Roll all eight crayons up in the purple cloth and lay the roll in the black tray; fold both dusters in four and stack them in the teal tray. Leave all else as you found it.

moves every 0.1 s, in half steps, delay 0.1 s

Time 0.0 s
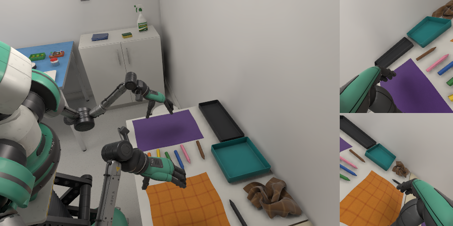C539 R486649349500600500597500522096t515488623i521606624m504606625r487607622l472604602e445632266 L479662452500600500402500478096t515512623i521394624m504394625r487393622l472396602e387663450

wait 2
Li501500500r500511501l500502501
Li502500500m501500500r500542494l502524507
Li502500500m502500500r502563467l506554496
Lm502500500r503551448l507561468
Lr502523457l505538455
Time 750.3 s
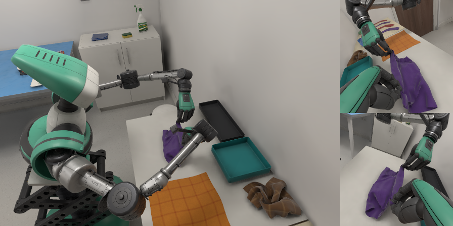C539 R507673407476597498498502600000t515545622i521555625m504555624r487551622l473553609e460648333 L502672454476597497477497597000t515451620i522443626m504448623r487449622l473448610e438647511

R472510497500500510500 L472508497500500510500
R468512496499500512500 L467512498499500512500
R467512498499500512500e493502488 L467512498499500512500
R467512498499500512500e493500488 L468512496499500512500
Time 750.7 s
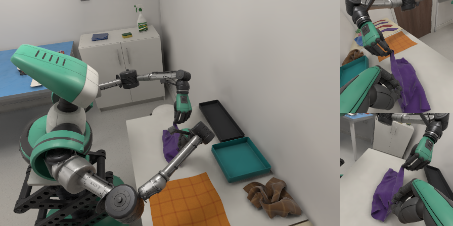C539 R502675406470595497498502600000t515545622i521555625m504555624r487551622l473553609e458649331 L497674453470595497478496597000t515451620i522443626m504448623r487449622l473448610e436648514

R470512497499500512500 L470514497499500512500
R470516497499500514500 L472516497499500512500
R474518496499500512500 L474516498497500512500
R476518496499500512500 L476518498499500514500
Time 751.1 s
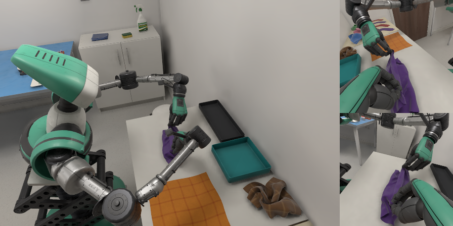C539 R495678406461592497497503600000t515545622i521555625m504555624r487551622l473553609e456650329 L490677453462592497478494597000t515451620i522443626m504448623r487449622l473448610e435651517

R478518497499500512500 L476518498499500514500
R478520499499500512500 L478520497499500512500
R480518499499500512500 L480520497499500512500
R482518498497500512500 L482518498500500510500
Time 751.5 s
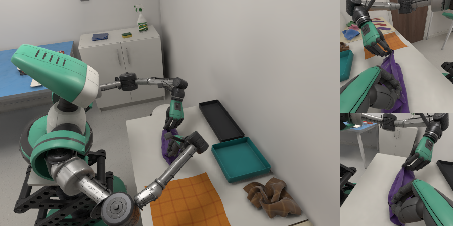C539 R489682405453588496497503600000t515545622i521555625m504555624r487551622l473553609e455652327 L485681452453588496479493597000t515451620i522443626m504448623r487449622l473448610e434654518

R484518496498500510500 L484516498498500508500
R486516499500500508500 L488516499498500508500
R488516499501500506500 L488516499498500508500
R488518499499500506500 L488518499500500508500
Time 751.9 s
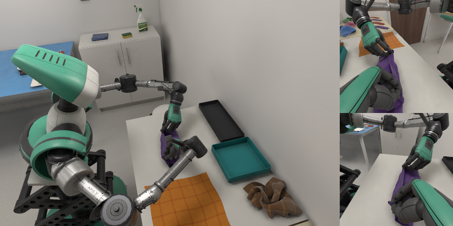C539 R486686405447585495497504600000t515545622i521555625m504555624r487551622l473553609e454654327 L481685452447585495479493598000t515451620i522443626m504448623r487449622l473448610e433657518

R490516500498500508500 L490516500501500506500e497502503
R494508499 L494508499
R496502499
L498498500
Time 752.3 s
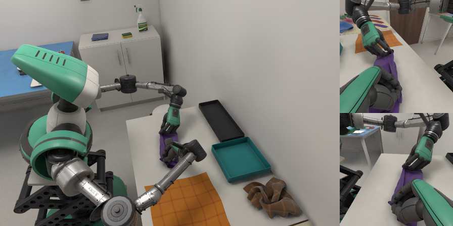C539 R484689404443582495497504600000t515545622i521555625m504555624r487551622l473553609e454655327 L479688452443582495479492598000t515451620i522443626m504448623r487449622l473448610e432658519

hold
hold
hold
hold
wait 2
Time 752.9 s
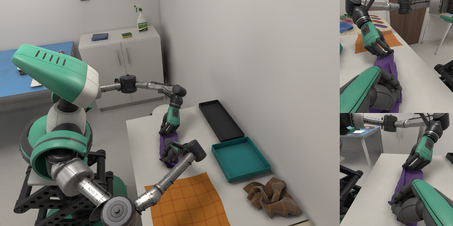C539 R483689404443582495497504600000t515545622i521555625m504555624r487551622l473553609e454655327 L479688452443582495479492598000t515451620i522443626m504448623r487449622l473448610e432658519

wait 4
R496500499500500498500 L496502501
R492502498501500496500 L492502500500500498500
R490504498501500496500 L488502499499500496500
R488502497501500496500 L488502499499500494500
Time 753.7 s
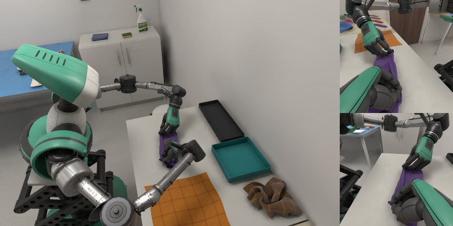C539 R483689404444583495497504600000t515545622i521555625m504555624r487551622l473553609e453655326 L478689452444583495479492598000t515451620i522443626m504448623r487449622l473448610e432658520

R488502497501500494500 L489504502501500494500
R490502500 L492504500501500496500
R494502499499500498500 L494502499
hold
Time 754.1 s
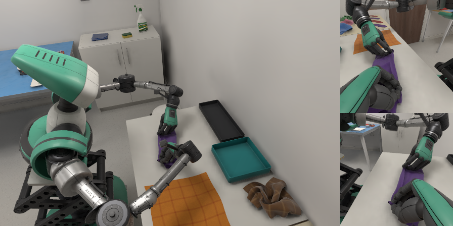C539 R481690404447585495497503600000t515545622i521555625m504555624r487551622l473553609e451655324 L476690452447585495479492598000t515451620i522443626m504448623r487449622l473448610e430659522

R500498500500500500500
hold
hold
hold
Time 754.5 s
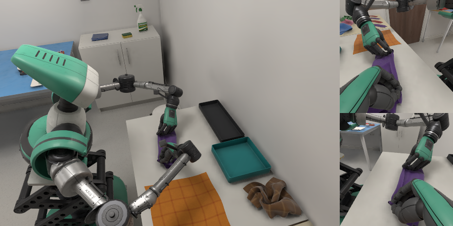C539 R481690404447585495497504600000t515545622i521555625m504555624r487551622l473553609e451655323 L476690451447585495479493598000t515451620i522443626m504448623r487449622l473448610e430659522

hold
hold
R498500500t501506498l499501500 L498500501t503485493m500503499l500499500
R496502499t501499500i499499499m500502500r500505500l499505500 L496502501t502495497i498508496m500498500r500495500l499495500
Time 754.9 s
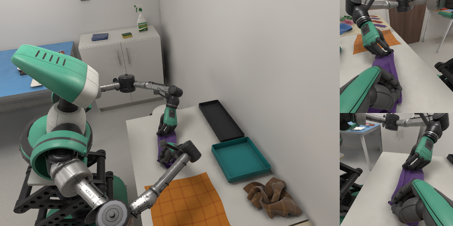C539 R481690404447585495497504600000t515545622i521555625m504555624r487551622l473553609e451655323 L476690451447585495479493598000t515451620i522443626m504448623r487449622l473448610e430659522

R496502499t500489502i500506500m500508501r500511500l499510500 L496502499t501511502i499498499m500491501r500489500l499490500
R494502499t500490502i500503500m500504501r500508500l500506500 L494500499t501513504i499499500m500494502r500493500l500495500
R488500497t500486502i500509501m500507501r500509500l500507500 L490500500t501520505i500493500m500491502r500491500l499491500
R482500496t500487501i500511500m500509500r500510500l500509500 L483500502t500519503i500488501m500489501r500490500l499488500
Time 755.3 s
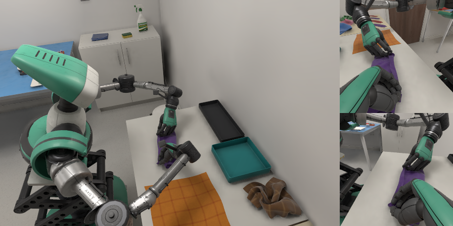C539 R480691404447585495497504600007t515537623i521559625m504560625r487559622l472561609e451655323 L475690451447585495479493598002t515458622i521442625m504442624r487441622l472441610e429659523

R481500495i500509500r500509500 L479498501t500512501i500490500m500490500r500490500
R483496494500500498500t500499500i499500500m500501500r500501500l500502500 L481496504500498498500t500500499i500501500m500499500r500499500l501499500
R489486493498504491500t500497500i500502500m500503500r500503500l500505500 L488486505504494493500t500501500i500499500m500498500r500497500l501497500
R496474493497510485500e479474476 L496476509506490485500t500502500i500498500m500497500r500497500l501497500
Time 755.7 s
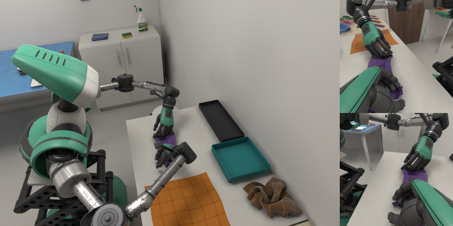C539 R476691403448585495497504600027t515526624i521568625m504568625r487568622l472569609e448655320 L472690452448585495478493597027t515474625i521432625m504432625r487432622l471430610e427660526

R500468492496514481500e477474476 L498470510507488481500t500504500m500496500
R500468492496514481500 L498470510507488481500i500498500
R500470492496512481500 L500470510507488481500
R502470492496512481500 L500470510507488481500
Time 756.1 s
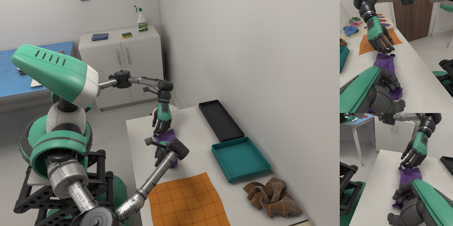C539 R476686401458590497505506600031t515524624i521570625m504570625r487571622l472573610e444650315 L471685454458590495471491595031t515476624i521430625m504430625r487429622l472428610e423656531

R499470494497512479500 L498470510507488481500e478474522
R499472494496512481500 L498472510508488483500
R499482496498508489500 L499482506505492489500
L500494502
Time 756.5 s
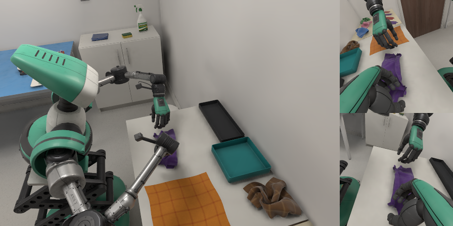C539 R477679400473596497517507598032t515523624i521570625m504570625r487571622l472573609e439647312 L472679456473596497460491591032t515477624i521430625m504430625r487429622l472428610e418651536

R502500499500500500500
hold
hold
hold
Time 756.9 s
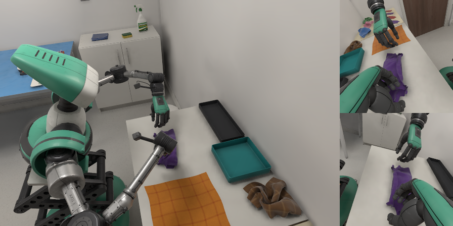C539 R477678399474597498518507598032t515523624i521570625m504570625r487571622l472573609e438647311 L472678456474597497458491590032t515477624i521430625m504430625r487429622l472428610e418651536

R498498510497512495500t500495500i500506500m500505500r500505500l500505500 L502496509500498498500t500504500i500496500m500496500r500496500l500495500
R499498522494522490500t500492500i500508500m500508500r500508500l500508500 L506494518501498494500
R498496526495526486500i500507500 L505492522502498492500
R496496524495528486500 L506492520502496492500
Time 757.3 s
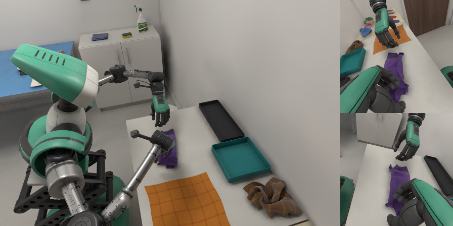C539 R477678401478597497526509596040t515519624i521575625m504575625r487575622l472578610e438646311 L472677458476597498457492590038t515479624i521427625m504427625r487426622l472424610e416650537

R499496522495528488500 L506490520502496492500
R498498524495528488500 L506490520502498492500
R498498526495528486500 L507492520502498492500
R498496526495528486500 L506492520500496492500
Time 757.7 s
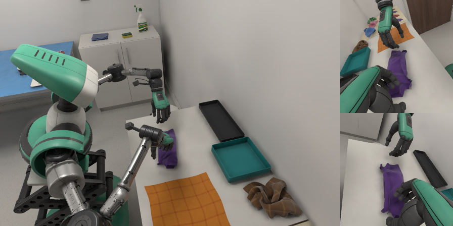C539 R477677407486599497547509588048t515516624i521578625m504578625r487579622l472581610e439646312 L474676463482598498455493589040t515480624i521426625m504426625r487425622l472423610e414650539

R498498524493528488500 L506492520500496492500
R498498524494528490500 L505492522502498492500
R500500525496530493500 L507492520502498492500
R503502523498532500500 L506492520501496494500
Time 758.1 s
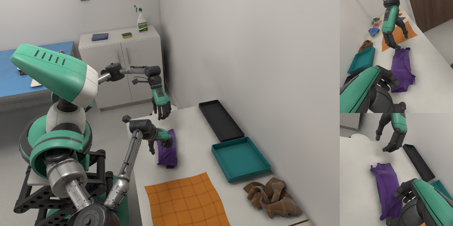C539 R477677412494600495565508575048t515516624i521578625m504578625r487579622l472581610e444645316 L476674467488599499453496588040t515480624i521426625m504426625r487425622l472423610e410649542

R505504524500532502500e532492530 L504494511501498496500
R505504524498532501500
R505506522498532501500 L500500500
R503506521497532503500
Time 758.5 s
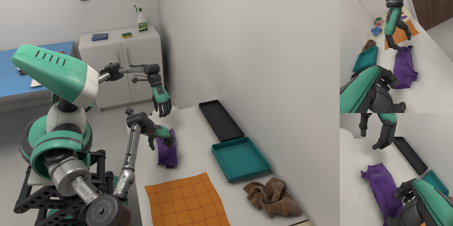C539 R478678417493600495580509560048t515516624i521578625m504578625r487579622l472581610e451644322 L477673470492600499451497587040t515481624i521426625m504426625r487425622l472423610e409649543

R503504523497532503500
R505504524500532502500 L498500500
R505506524500532502500
R503506523498532501500
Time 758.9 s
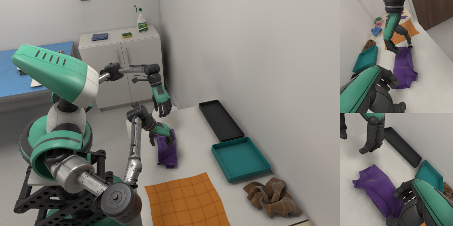C539 R479679423489599497593512535048t515516624i521578625m504578625r487579622l472581610e458644331 L477673470492600499451497587040t515481624i521426625m504426625r487425622l472423610e409649543

R503504523498532501500
R503504521498530501500
R503502513500520502500e512492528
hold
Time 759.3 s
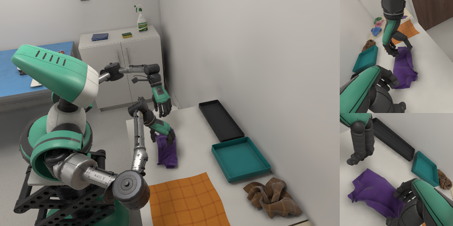C539 R480680428487599498598514512048t515516624i521578625m504578625r487579622l472581610e464643341 L477673470492600499451496587040t515481624i521426625m504426625r487425622l472423610e409649543

hold
hold
R492506506500496502500
R487512513499496504500
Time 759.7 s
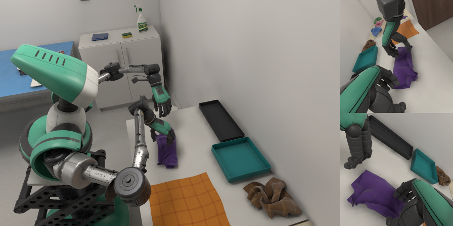C539 R480680428486599499599514509048t515516624i521578625m504578625r487579622l472581610e464642342 L477673470492600499451497587040t515481624i521426625m504426625r487425622l472423610e409649543

R484516517499496504500
R484516515499496504500
R486514507
R489512502
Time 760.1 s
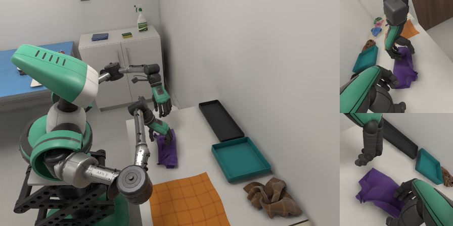C539 R477684431483599498598517512048t515516624i521578625m504578625r487579622l472581610e465644345 L477673470492600499451497587040t515481624i521426625m504426625r487425622l472423610e409649543

R492512498
R492512498
R490508500
R486504499
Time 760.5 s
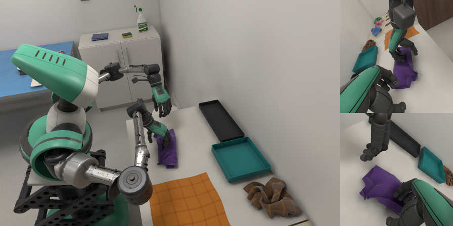C539 R475687431483599498598517512048t515516624i521578625m504578625r487579622l472581610e465645345 L477673470492600499451497587040t515481624i521426625m504426625r487425622l472423610e409649543

R484502498
R484502496
R484504496
R482506496
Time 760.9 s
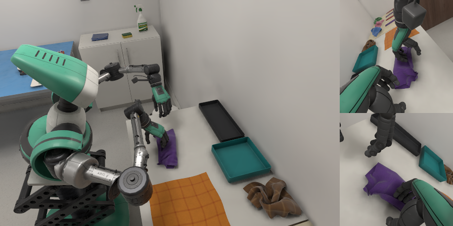C539 R472688431483599498598517512048t515516624i521578625m504578625r487579622l472581610e465646344 L477673470492600499451497587040t515481624i521426625m504426625r487425622l472423610e409649543

R482506498
R482506498
R482510498
R484512496
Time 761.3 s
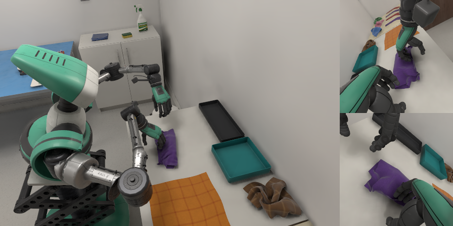C539 R469689430483599498598517512048t515516624i521578625m504578625r487579622l472581610e465646344 L477673470492600499451497587040t515481624i521426625m504426625r487425622l472423610e409649543

R486512497
R486512499
R488510499e500498498
R492508498
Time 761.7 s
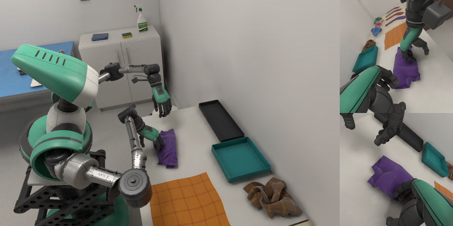C539 R465692430483599498598517512048t515516624i521578625m504578625r487579622l472581610e465648344 L477673470492600499451497587040t515481624i521426625m504426625r487425622l472423610e409649543

R494508499
R492508498
hold
hold
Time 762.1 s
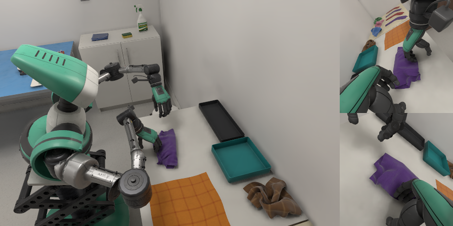C539 R464694430483599498598517512048t515516624i521578625m504578625r487579622l472581610e465648344 L477673470492600499451497587040t515481624i521426625m504426625r487425622l472423610e409649543

hold
hold
hold
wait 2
R500486498
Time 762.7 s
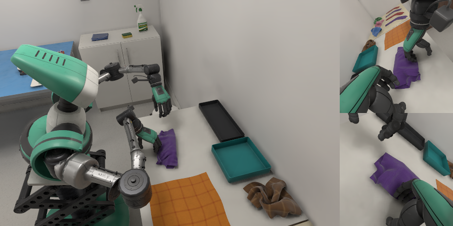C539 R463694429483599498598517512048t515516624i521578625m504578625r487579622l472581610e465648344 L477673470492600499451497587040t515481624i521426625m504426625r487425622l472423610e409649543

R500470498
R501466494
R506466491500498500500
R516468485503496497500
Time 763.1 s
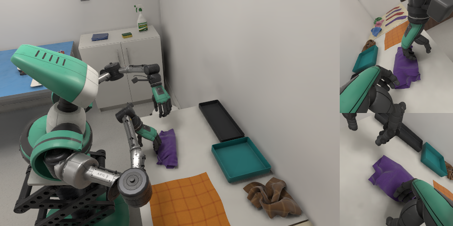C539 R463690429483599498598517512048t515516624i521578625m504578625r487579622l472581610e465646343 L477673470492600499451497587040t515481624i521426625m504426625r487425622l472423610e409649543

R525468479506496493500
R531470474508494494500
R533470473508494494500
R534474471508494492500
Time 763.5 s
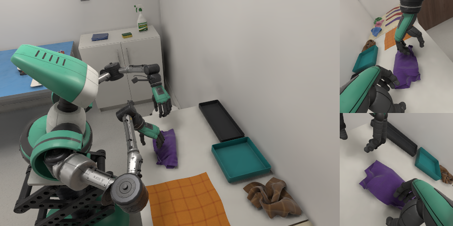C539 R469682425487599501598513516048t515516624i521578625m504578625r487579622l472581610e461644336 L477673470492600499451497587040t515481624i521426625m504426625r487425622l472423610e409649543

R534480471508496492500
R530488468506500493500
R529496466505504495500
R527504465505508495500e468498463
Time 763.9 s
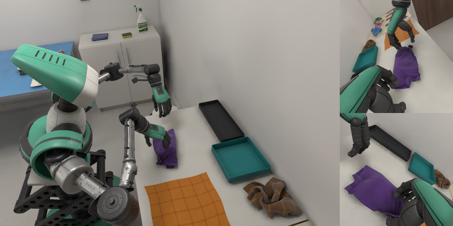C539 R476678418492600506598507519048t515516624i521578625m504578625r487579622l472581610e455644326 L477673470492600499451497587040t515481624i521426625m504426625r487425622l472423610e409649543

R525506463503508495500
R523506462503508497500
R521508464505508497500
R523508464505508495500
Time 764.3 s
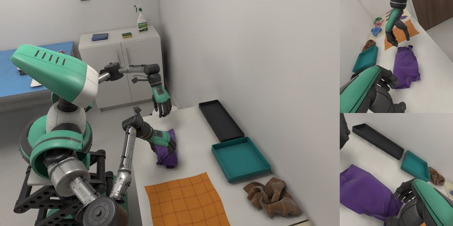C539 R482679411496599509599503514048t515516624i521578625m504578625r487579622l472581610e447645319 L477673470492600499451497587040t515481624i521426625m504426625r487425622l472423610e409649543

R522508466503506495500
R513504479
R504500493500502500500
R500500500
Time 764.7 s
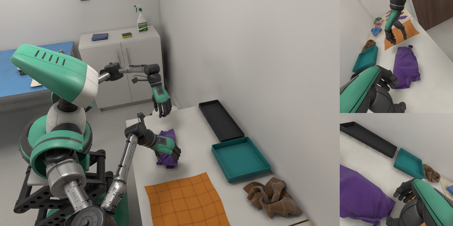C539 R487681404499599512600500510048t515516624i521578625m504578625r487579622l472581610e441645313 L477673470492600499451497587040t515481624i521426625m504426625r487425622l472423610e409649543

hold
L500498500500498500500t500502500i500498500m500498500r500498500l500498500
L503500497500486500500t500504500i500496500m500496500r500496500l500496500
L506500491499474498500i500496500
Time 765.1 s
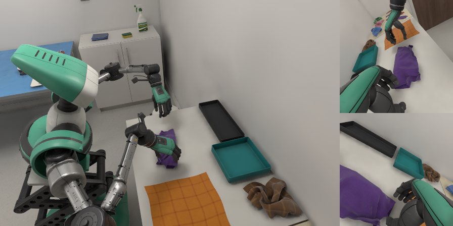C539 R487681404499599512600500509048t515516624i521578625m504578625r487579622l472581610e441645313 L477673470491600499451497587040t515481624i521426626m504425625r487425622l472422610e409649543

L507500489499468498500e493490504
L506500491499468498500e493488504
L508500492500468498500e495490505
L509500490500468498500
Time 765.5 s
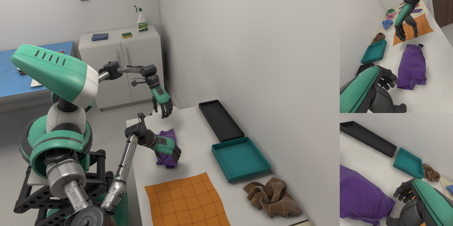C539 R487681404499599512600500509048t515516624i521578625m504578625r487579622l472581610e441645314 L478673468493600497435498576047t515484624i521422626m504422626r487422622l472419610e407648544

L507500489499468498500
L506500491499468498500
L506502491499468498500
L507502489499468498500
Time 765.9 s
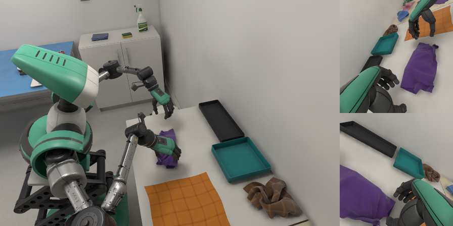C539 R487681404499599512600500509048t515516624i521578625m504578625r487579622l472581610e441646314 L480674466495600495419499558048t515484624i521422625m504422626r487421622l472419610e408646544

L505502487500468498500
L505502487500470498500
L503506486498470500500
L497510485496472501500
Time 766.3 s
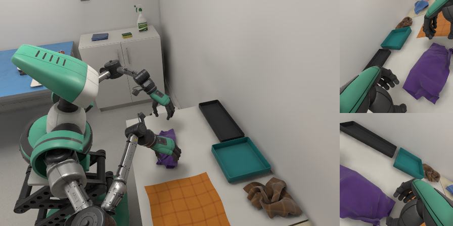C539 R487681404499599512600500509048t515516624i521578625m504578625r487579622l472581610e441646314 L482674463498600494406500534048t515484624i521422625m504422626r487421622l472419610e410645542

L496512483496474501500e515494489
L496512483498474500500
L496512481498472500500
L496514481496472501500
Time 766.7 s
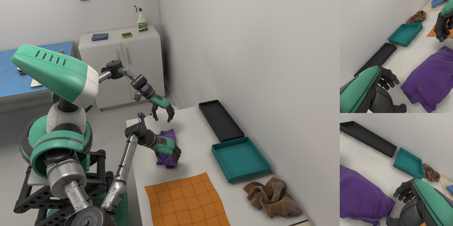C539 R487681404499599512600500509048t515516624i521578625m504578625r487579622l472581610e441646314 L481677460499600491401501514048t515484624i521422625m504422626r487421622l472419610e413645540

L496514481496474501500
L496512483498476500500
L496506489498484500500
hold
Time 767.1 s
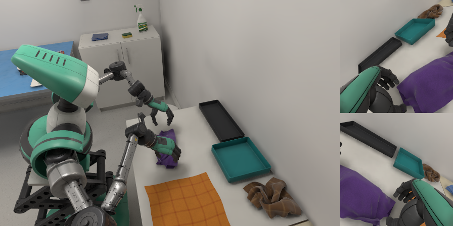C539 R487681404499599512600500509048t515516624i521578625m504578625r487579622l472581610e441646314 L481680456501599488400500493048t515484624i521422625m504422626r487421622l472419610e418646536

hold
R502512500499498498500t500501500i500499500m500499500r500499500l500499500 L500512498502496499500t500499500i500501500m500501500r500501500l500501500
R504524501 L503526497504494499500
R506530501499498498500 L501530494504494499500
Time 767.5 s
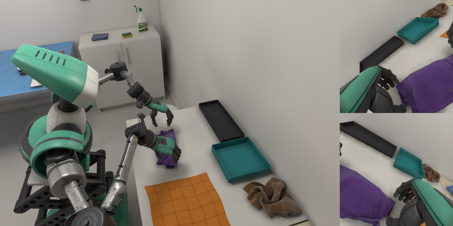C539 R487681404499599512600500509048t515516624i521578625m504578625r487579622l472581610e441646314 L481681455502599488400501490048t515484624i521422625m504422626r487421622l472419610e419646535

R506530501497498495500 L501528496503492497500
R506530501497496495500 L501530496503492497500
R506528501 L501528496502492499500e508504492
R504522501 L501522496
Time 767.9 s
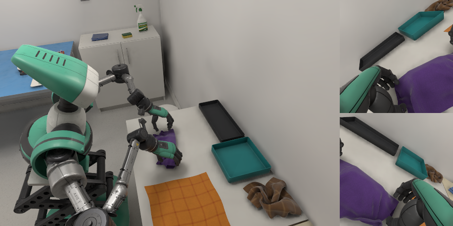C539 R488688404501600510599498511046t515516624i521577625m504577625r487578622l472580609e441648314 L481687455504600491401503484046t515483624i521423626m504423626r487422622l472420610e421649534

R500514502499500498500 L500514498
R498512501 L498512500
R498512500500500500500 L500512500
R500512500 L500512498500500498500
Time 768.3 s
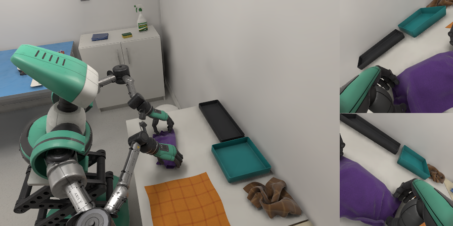C539 R489692405503600509599496512046t515516624i521577625m504577625r487578622l472580609e442649314 L481692454505600492402503482046t515483624i521423626m504423626r487422622l472420610e422650533

R500512500 L500510498
R500512502 L500510500
R500510502 L500512500
R500506502
